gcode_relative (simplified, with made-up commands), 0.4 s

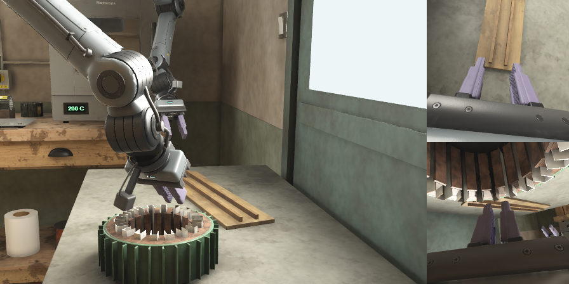R 449 -285 105, 1 72 -70, -100 1 0, 14. L 217 248 126, 49 -51 -71, -73 -69 -1, 40. Base. Camera 785 -1033 353, -32 93 -18, 94 33 1

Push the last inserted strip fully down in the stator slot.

T1 G91 G1 X-0.6 Y3.9 Z17.8 A-0.5 B-0.1 C0.0 S9.5
